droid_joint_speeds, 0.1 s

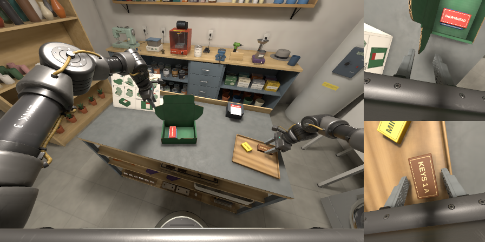R joints 73 59 -104 63 -51 22 -148, 524 -531 37, 13 31 -94, 92 -40 -1, 63. L joints 103 9 -129 53 -52 33 -125, 717 171 233, 14 -17 -98, -99 -2 -14, 36. Torso joints 826. Base. Head 0 47. Camera 131 -1 702, 68 0 -73, 0 -100 0

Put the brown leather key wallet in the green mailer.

[-0.06, -0.04, -0.01, -0.08, 0.05, 0.03, -0.02, 0.42, -0.01, -0.02, -0.01, -0.03, 0.00, 0.02, -0.01, 0.67, 0.000, 0.000, 0.000, 0.00, 0.00, 0.00]
